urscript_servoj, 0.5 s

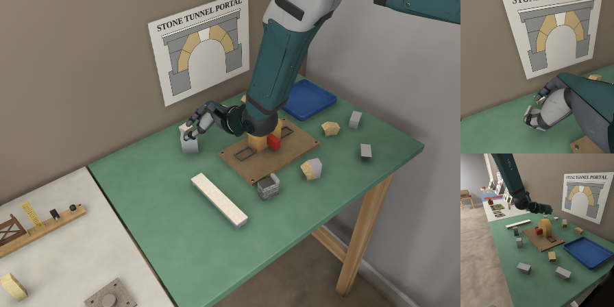R joints 29 80 84 -44 65, 672 -299 69, 76 20 -61, 25 -97 0, 23, tips 15 21 125, 15 73 125, 7 44 75. Torso joints 869. Base. Camera 360 356 655, 22 -69 -69, -97 -25 -5
servoj([0.5095, 1.3936, 1.4607, -0.7709, 1.1345])
rq_move(195)
set_thumb([0.015, 0.021, 0.125])
set_index([0.015, 0.073, 0.125])
set_middle([0.007, 0.044, 0.075])
set_torso([0.869])
set_base([0.000, 0.000, 0.0000])

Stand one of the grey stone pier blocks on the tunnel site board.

servoj([0.5095, 1.4752, 1.3822, -0.7761, 1.1345])
rq_move(229)
set_thumb([0.015, 0.030, 0.125])
set_index([0.015, 0.065, 0.125])
set_base([0.000, 0.000, 0.0002])
